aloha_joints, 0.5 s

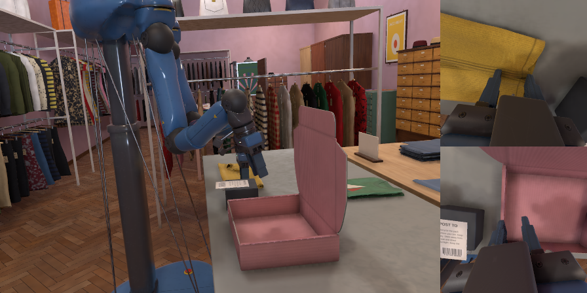R joints 51 5 117 14 -111 -59, 371 -491 157, 29 0 -96, 25 -97 7, 29. L joints -52 17 78 0 -96 52, 367 -150 28, 0 0 -100, 0 -100 0, 43. Torso joints 727. Base. Camera 203 -1455 430, 5 98 -19, 100 -7 -7
[-0.906, 0.305, 1.368, 0.000, -1.670, 0.905, 0.46, 0.883, 0.086, 2.047, 0.242, -1.934, -1.033, 0.31, 0.727, 0.000, 0.000, 0.000]

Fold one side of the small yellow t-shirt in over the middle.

[-0.904, 0.304, 1.339, 0.000, -1.640, 0.903, 0.46, 0.883, 0.087, 2.047, 0.241, -1.934, -1.033, 0.31, 0.727, 0.000, 0.000, 0.000]
